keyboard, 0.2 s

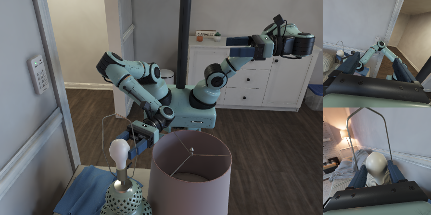R -110 467 558, -56 0 -83, -83 -1 56, 59. L 240 224 808, -99 7 11, 11 -6 99, 94. Camera 1511, 1 50 87, 100 -1 0

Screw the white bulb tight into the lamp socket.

R> a1 z4
